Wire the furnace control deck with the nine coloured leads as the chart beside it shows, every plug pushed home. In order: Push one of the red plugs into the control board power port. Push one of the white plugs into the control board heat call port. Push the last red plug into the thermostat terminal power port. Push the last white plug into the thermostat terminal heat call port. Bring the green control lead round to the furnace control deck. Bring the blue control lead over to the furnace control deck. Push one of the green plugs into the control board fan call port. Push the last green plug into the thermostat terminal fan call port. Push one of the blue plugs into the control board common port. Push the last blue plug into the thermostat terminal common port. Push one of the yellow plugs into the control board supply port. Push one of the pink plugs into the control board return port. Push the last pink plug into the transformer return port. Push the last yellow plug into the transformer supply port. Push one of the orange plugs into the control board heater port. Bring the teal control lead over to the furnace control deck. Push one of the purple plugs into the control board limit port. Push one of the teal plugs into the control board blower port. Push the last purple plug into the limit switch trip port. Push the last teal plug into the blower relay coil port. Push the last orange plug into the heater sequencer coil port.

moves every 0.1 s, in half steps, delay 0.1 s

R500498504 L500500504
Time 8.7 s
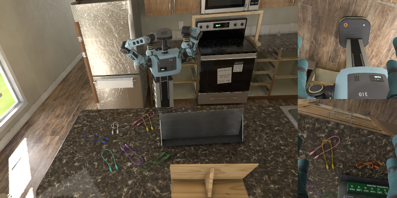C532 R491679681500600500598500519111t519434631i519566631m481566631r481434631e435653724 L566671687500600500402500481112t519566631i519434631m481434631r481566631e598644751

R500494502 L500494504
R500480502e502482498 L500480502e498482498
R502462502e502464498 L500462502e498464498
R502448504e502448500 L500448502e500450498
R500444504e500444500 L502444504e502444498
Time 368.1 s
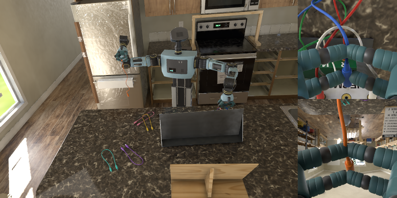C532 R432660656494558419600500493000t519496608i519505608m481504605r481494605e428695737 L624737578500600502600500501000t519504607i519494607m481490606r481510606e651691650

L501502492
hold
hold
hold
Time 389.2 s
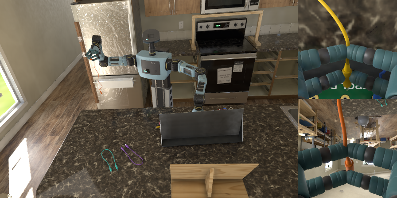C532 R365660676485558420598500482000t519496608i519505608m481504605r481494605e370695757 L573765579500600501600500500000t519504606i519494606m481490607r481510607e591699652

hold
L500500502
hold
hold
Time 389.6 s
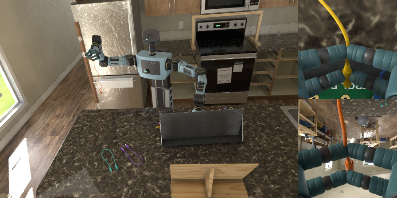C532 R365660676485558420598500482000t519496608i519505608m481504605r481494605e370695757 L572765579500600501600500500000t519504606i519494606m481490607r481510607e591699652

hold
L498498504
hold
hold
hold
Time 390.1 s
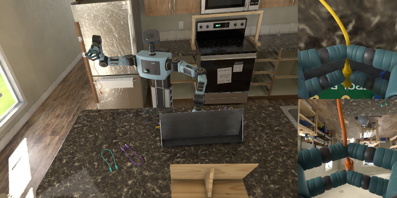C532 R365660676485558420598500482000t519496608i519505608m481504605r481494605e370695757 L572765579500600501600500500000t519504606i519494606m481490607r481510607e591699652

hold
L500498486498502500500
L499496470496502500500i500517484
L499498468
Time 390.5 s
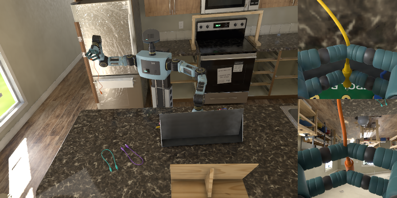C532 R365660676485558420598500482000t519496608i519505608m481504605r481494605e370695757 L572765578500600501600500500000t519504607i519494606m481490607r481510607e590699652

L499502474
L500506480
L500506484
L500504486
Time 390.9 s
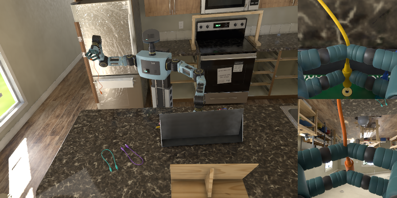C532 R365660676485558420598500482000t519496608i519505608m481504605r481494605e370695757 L572766573500600500600500500000t519504607i519494606m481490607r481510607e586700648

L498500488
L500498486
L500496484
L500498480
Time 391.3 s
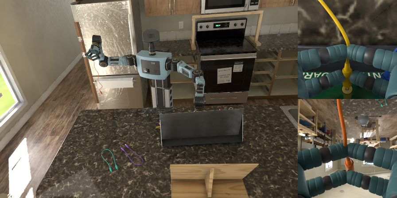C532 R365660677485558420598500482000t519496608i519505608m481504605r481494605e370695757 L572766571500600499600500500000t519504607i519494606m481490607r481510607e584700647

L500498480
L500498478
L500500478
Lt500488490r500483485
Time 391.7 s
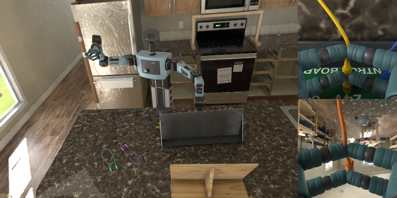C532 R365660677485558420598500482000t519496608i519505608m481504605r481494605e370695756 L572765569500600499600500500000t519504607i519494606m481491607r481509606e580700645

hold
L502504494
L502504498
L502504502
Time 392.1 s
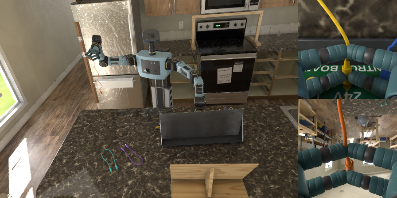C532 R365660678485558420598500482000t519496608i519505608m481504605r481494605e370695756 L572765569500600499600500499000t519504607i519494606m481491607r481509607e579701644

L500504506
hold
Lr500483484
hold
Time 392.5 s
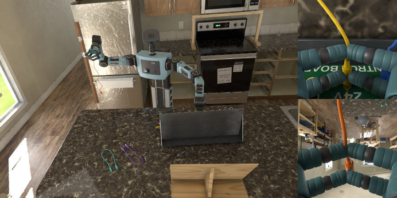C532 R365660676485558420598500482000t519496608i519505608m481504605r481494605e370695756 L572765569500600498600500500000t519504607i519494606m481491607r481509607e581700645

hold
hold
L500498502500500500500
hold
hold
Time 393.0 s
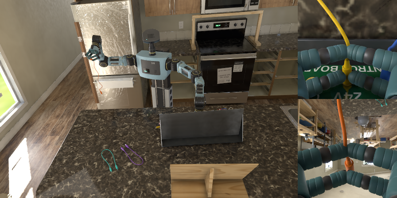C532 R365660676485558420598500482000t519496608i519505608m481504605r481494605e370695756 L572765569500600499600500500000t519504607i519494606m481491607r481509607e581700645

hold
L500500504t500489491i500516486m500517485r500484485
L500502504t500498496i500507493m500508492r500492492
L500504506t500511501i500492501m500495500r500505500
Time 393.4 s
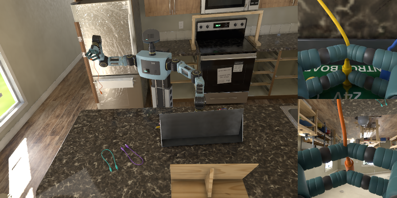C532 R365660676485558420598500482000t519496608i519505608m481504605r481494605e370695757 L572765569500600498600500500000t519504607i519494606m481491607r481509607e581700645

L500504506502502500500t500517502i500485502m500488502r500512502
Lt500516503i500483503m500486503r500514503
Li500488502m500488503r500513503
L502498502500500500500t500503501i500495501m500495501r500505501
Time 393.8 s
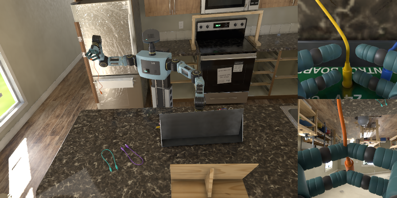C532 R365660676485558420598500482000t519496608i519505608m481504605r481494605e370695757 L572766569500600499600500499019t519519609i519483608m481482608r481517608e582700645

Lm500499500r500501500
Lt500499500m500501500
Lr500499500
L500494504r500499500
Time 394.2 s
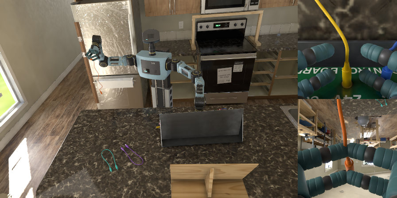C532 R365660676485558420598500482000t519496608i519505608m481504605r481494605e370695757 L572766569500600499600500499027t519522610i519478609m481478609r481522609e581700645

L500486510
L498474520
L495458536
L485448554
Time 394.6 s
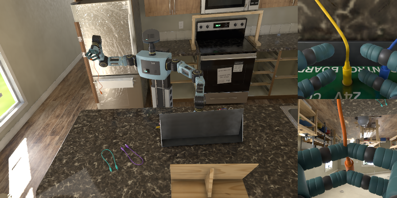C532 R365660676485558420598500482000t519496608i519505608m481504605r481494605e370695757 L572763571500600499600500499027t519521610i519478609m481478609r481522609e583700646

L463450569
L434464579502500500500
L402488578504500500500
L378508574506500500500
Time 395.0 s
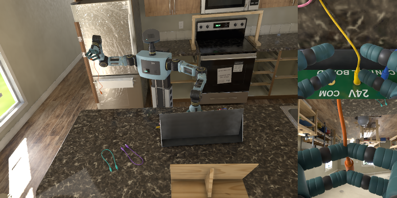C532 R365660676485558420598500482000t519496608i519505608m481504605r481494605e370695757 L565756581500600498600500499027t519521610i519478609m481478609r481522609e591697653

L363524569506500502500
L355530569506498502500e474504475
L353534569506498502500e463504467
L355534569506500502500e453504461
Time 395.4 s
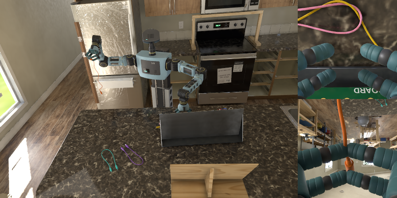C532 R365660676485558420598500482000t519496608i519505608m481504605r481494605e370695756 L544760591501600501600499500027t519521610i519478609m481478609r481522609e591698652

L363532565506500502500
L379528556
L405522544
L435516533
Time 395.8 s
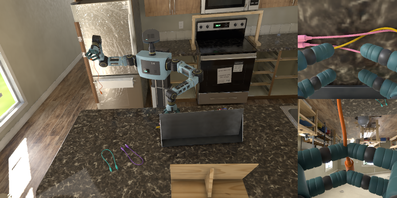C532 R365660676485558420598500482000t519496608i519505608m481504605r481494605e370695756 L523765601501600503600499500027t519521610i519478609m481478609r481522609e584699647

L464510519502500502500
hold
hold
hold
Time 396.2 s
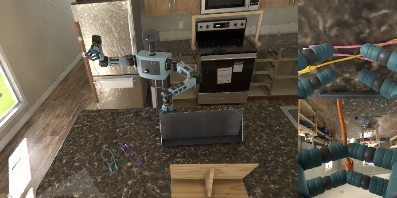C532 R365660676485558420598500482000t519496608i519505608m481504605r481494605e370695756 L516767604500600504600500500027t519521610i519478609m481478609r481522609e580700644

hold
hold
L502498502
L502498500
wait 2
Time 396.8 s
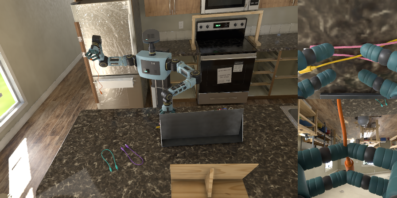C532 R365660676485558420598500482000t519496608i519505608m481504605r481494605e370695756 L516767604500600504600500500027t519521610i519478609m481478609r481522609e579700644

hold
L502510500498500500500t500496500i500504500m500504500r500496500
L502522498t500495500i500505500m500505500r500495500
L502536500t500495500i500505500m500505500r500495500
L502544500t500495500i500505500m500505500r500495500
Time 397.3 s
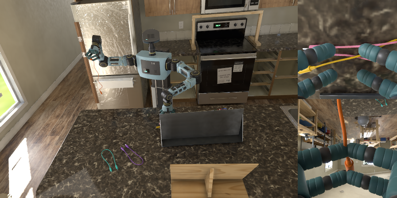C532 R365660676485558420598500482000t519496608i519505608m481504605r481494605e370695756 L516768603500600504600500500022t519518609i519481609m481481609r481519609e579700644

L502544502t500495500i500505500m500505500r500495500
L502540502t500495500i500505500m500505500r500495500
L502528502t500495500i500505500m500505500r500495500
L500518502t500495500i500505500m500505500r500495500
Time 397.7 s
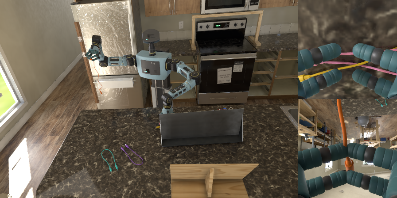C532 R365660676485558420598500482000t519496608i519505608m481504605r481494605e370695756 L516775603500600504600500500010t519513609i519486609m481486609r481513609e578703644

Lt500495500i500505500m500505500r500495500
Lt500495500i500505500m500505500r500495500
Li500505500m500505500r500495500
Lt500498498i500503498m500503498r500497498
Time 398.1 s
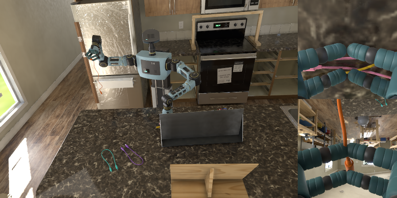C532 R365660676485558420598500482000t519496608i519505608m481504605r481494605e370695756 L516777603500600504600500500000t519507610i519492609m481492609r481508609e578704643

Lt500496497i500505496m500505496r500495496
Lt500497498i500503498m500503498r500497498
hold
Lr500498499
L502500502t500499498i500502498
L502506502m500502498
L502514502
L500524502502498500500t500499499
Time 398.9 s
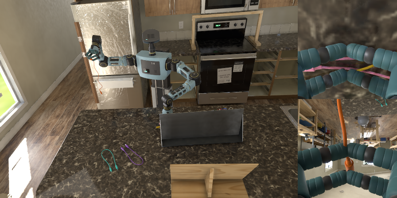C532 R365660676485558420598500482000t519496608i519505608m481504605r481494605e370695756 L516778603500600504600500500000t519505609i519493609m481494609r481506609e578704643

L500530502r500498499
L500526504
L500518508
L498508520500500500500
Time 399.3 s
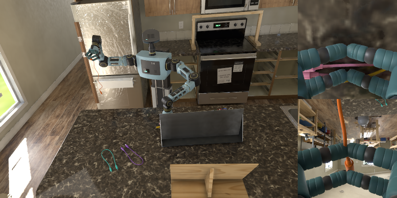C532 R365660676485558420598500482000t519496608i519505608m481504605r481494605e370695756 L516782603500600505600500501000t519506609i519493609m481493609r481506609e577705643

L495504534t500494495i500509493m500509493r500491493
L493502546t500489490i500516485m500516485r500484485
L491502554t500486488i500519481m500519481r500481481
L491500558i500519482r500482482e512494506
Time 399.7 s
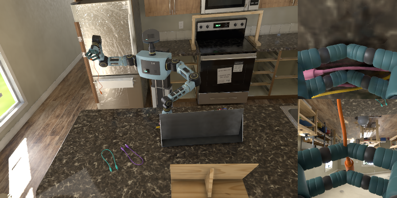C532 R365660676485558420598500482000t519496608i519505608m481504605r481494605e370695756 L515783607500600504600500501000t519505607i519494608m481495607r481505607e578706644

L491500556m500518482
L493496542t500488490
L494490522
L492468502
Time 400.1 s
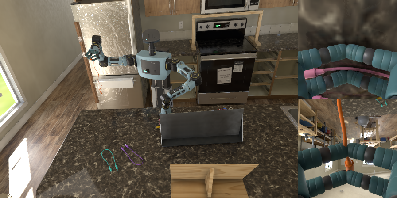C532 R365660676485558420598500482000t519496608i519505608m481504605r481494605e370695757 L514783616500600504600500501000t519504607i519495607m481495607r481504607e580705645

L488448488
L486438486
L486442488
L490460494i500518482m500517482r500483482
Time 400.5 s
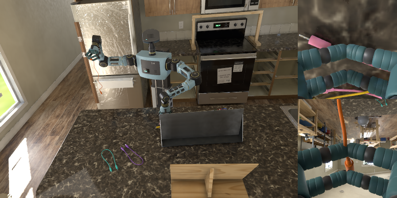C532 R365660676485558420598500482000t519496608i519505608m481504605r481494605e370695757 L512776615500600505600500501000t519504607i519495608m481495607r481504607e579703644

Lt500491492i500514486m500514487r500487487
Lt500494495i500510491m500510491r500491491
Lt500498497i500506494m500505495r500495495
Lt500501499i500501498m500500498r500500498
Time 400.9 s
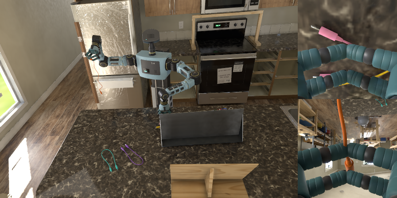C532 R365660676485558420598500482000t519496608i519505608m481504605r481494605e370695757 L510772614500600505600500501000t519504607i519494608m481495607r481505607e579702644

Lt500503500i500497500m500497500r500503500
L502498502500502500500m500497500
L502498504500512500500t500507502i500493502m500493502r500507502
L504500504500526500500t500515503i500486503m500485503r500515503
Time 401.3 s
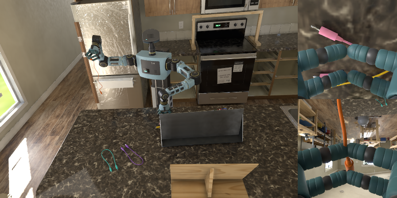C532 R365660676485558420598500482000t519496608i519505608m481504605r481494605e370695757 L511771614500600505600500500000t519508608i519492608m481492607r481508607e579702644

L504500506500548500500t500520503i500481503m500481503r500519503
L506502508500570500500t500515501i500484501
L506502510500590500500i500491500e498492498
L506502510500604500500t500502500m500497500
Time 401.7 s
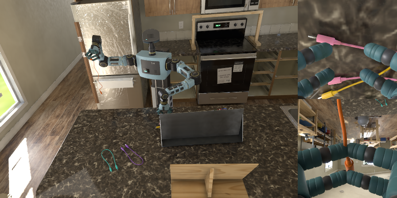C532 R365660676485558420598500482000t519496608i519505608m481504605r481494605e370695757 L511772615501600505596500473036t519526610i519474611m481475610r481525610e579702644

L506500508500612502500t500501500i500499500r500501500
L504500506500616502500
L502502504500616502500i500499500
L500502502500616500500
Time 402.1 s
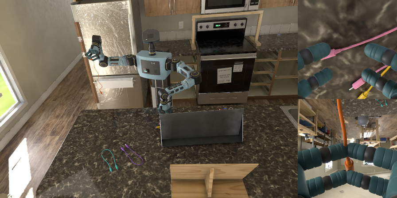C532 R365660676485558420598500482000t519496608i519505608m481504605r481494605e370695757 L512772616503600503563500422036t519526610i519474610m481474610r481526611e579701644

L496502502500616500500t500499500i500501500m500501500r500499500
L494502500500616502500t500499500i500501500m500501500e494494496
L490502500500610502500t500499500i500501500m500501500
L490500500500600502500t500501500i500499500m500500499
